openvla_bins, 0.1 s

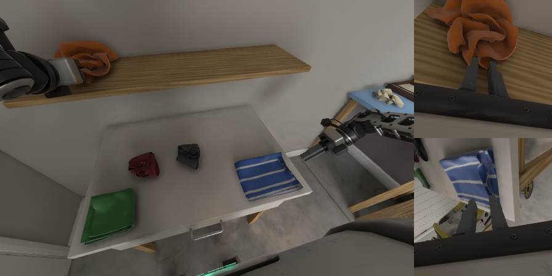R 369 71 552, -68 60 42, 69 34 64, 22. L -354 -166 392, -26 -36 90, 96 -22 19, 17. Base. Head -14 49. Camera 1344, 0 -66 -75

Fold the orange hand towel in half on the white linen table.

128 128 128 128 128 128 50 125 128 129 135 131 134 39 128 128 128 128 128
